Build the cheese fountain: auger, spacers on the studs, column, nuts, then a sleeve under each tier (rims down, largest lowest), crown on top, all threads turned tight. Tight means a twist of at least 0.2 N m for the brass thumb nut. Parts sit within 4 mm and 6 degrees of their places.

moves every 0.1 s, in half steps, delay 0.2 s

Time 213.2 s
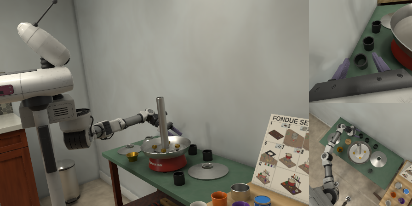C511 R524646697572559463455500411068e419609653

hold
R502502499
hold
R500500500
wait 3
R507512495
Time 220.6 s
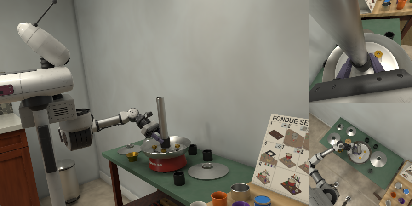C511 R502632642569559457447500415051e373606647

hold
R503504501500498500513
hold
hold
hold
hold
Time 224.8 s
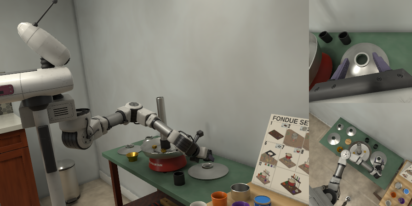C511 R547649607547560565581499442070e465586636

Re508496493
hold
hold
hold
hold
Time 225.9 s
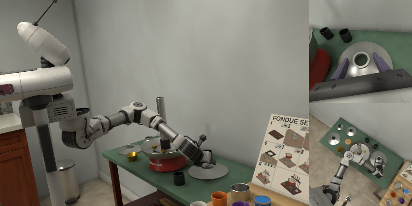C511 R549654609542559569585500448070e469586632

hold
R500502500
hold
hold
hold
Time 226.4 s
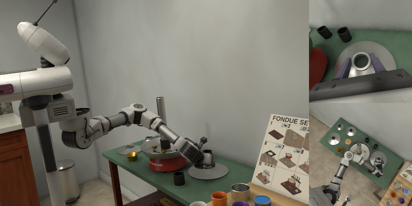C511 R550657611542559569585500448055e469587633

hold
R500494500
R500484500
R504472499500502500500
R507462495500506500500
R511450489500510500500
R514438486502514499500
R515424483501520497500
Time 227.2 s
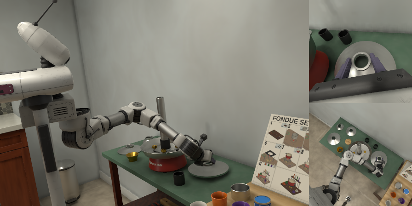C511 R550653610544559568584500446055e468585633

R515410483499524498500e472438511
R513398484500526500500
R507390484500528500500
R500386489500528500500
R492386495502526499500
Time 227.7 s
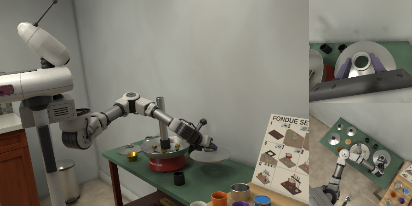C511 R554632606556559559573500431055e462571636

R484388502502524499500e437472526
R475388507499522498500e433492532
R467390515499520498500e432508535
R462390519502520499500e430500529
R455394524502520499500e423488523
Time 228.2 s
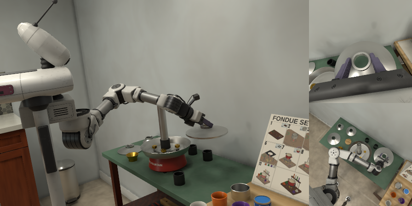C511 R551602605568559544555500416055e446560642

R451396528500518500500
R442402533499518498500
R439408536499520498500
R433418543500520500500
R427428550500520500500
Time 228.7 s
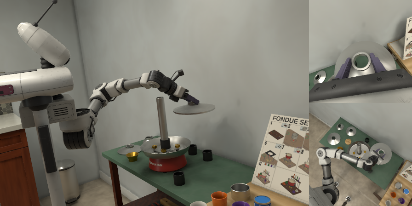C511 R539575612575559531539500408055e425558648

R422444558502522499500
R420460565500524500500e403544509
R419480568500524500500e409558507
R421496569500522500500e423572506
R430512563500522500500e439578504
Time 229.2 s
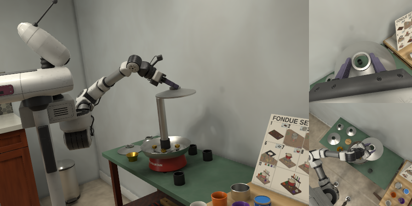C511 R520557625579559515519500402055e401565652

R441520557500520500500e451570500
R454520543500514500500
R467516532500510500500
R479512519
R489508511498502501500
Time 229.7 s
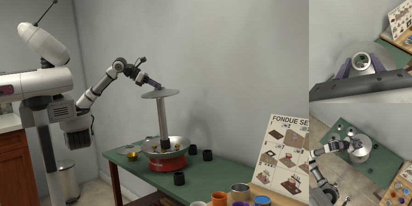C511 R502559640581558500500500400055e386583652

R495502504500502500500
R499500503
R501500502500500500500
hold
hold
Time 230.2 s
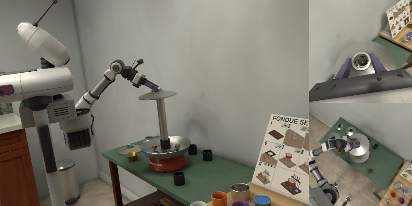C511 R499561643581558498497500400055e384587652

hold
R506512498
R512526498
R515534499
R513532499
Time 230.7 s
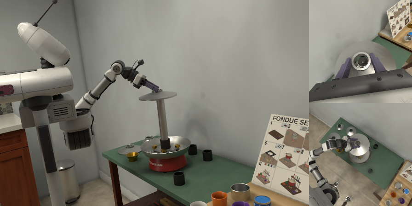C511 R500563643581559498497500400055e384587652

R508526499
R502520499
R500526500
R500538500
R501558502
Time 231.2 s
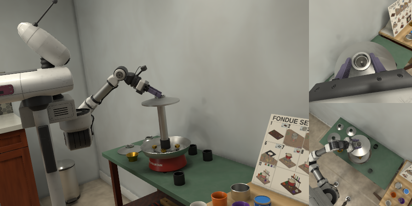C511 R503571643581559498497500400055e384592652

R499578503
R498590501
R500596500
R500596500
R499598503
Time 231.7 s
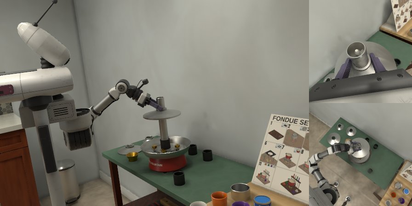C511 R503589643581558498497500400055e380604650

R501596502
R501596502
R501588502
R499578503
R499554503
